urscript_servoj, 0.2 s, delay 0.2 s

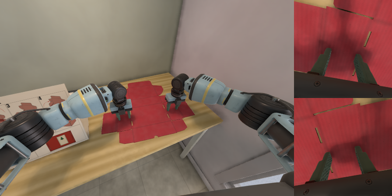R joints 103 31 -85 72 80 -83 32, 608 -218 25, 1 2 -100, 14 -99 -2, 50. L joints 99 19 -81 76 74 -89 64, 569 94 23, 0 -1 -100, 14 -99 1, 50. Torso joints 407. Base. Camera 196 -8 518, 73 -7 -68, -10 -100 0
servoj([1.7936, 0.5436, -1.4824, 1.2494, 1.4000, -1.4490, 0.5652]) # right
rq_move(138) # right
servoj([1.7301, 0.3360, -1.4140, 1.3322, 1.2831, -1.5494, 1.1189]) # left
rq_move(140) # left
set_torso([0.407])
set_base([0.000, 0.000, 0.0000])

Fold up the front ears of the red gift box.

servoj([1.7753, 0.5371, -1.4849, 1.2359, 1.3879, -1.4300, 0.5599]) # right
servoj([1.7140, 0.3320, -1.4188, 1.3202, 1.2700, -1.5328, 1.1126]) # left
set_base([0.000, 0.000, 0.0001])
